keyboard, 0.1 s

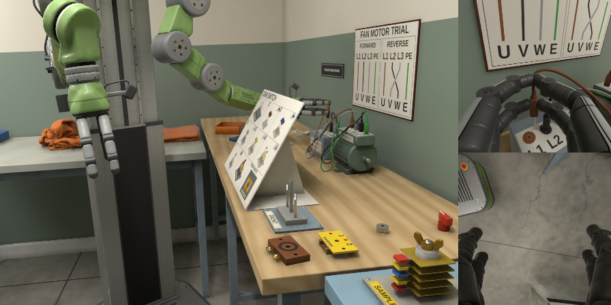R -251 186 712, 9 100 -4, 37 -7 -93, 126, tips 18 -74 147, 18 74 147, -18 74 147, -18 -74 147. L 364 207 1483, 93 3 -37, -37 1 -93, 0, tips 18 2 146, 18 -6 146, -18 -11 145, -18 10 145. Base. Camera 381, -1 24 97, 100 4 0

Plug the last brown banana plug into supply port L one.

L> f3 w1 q1
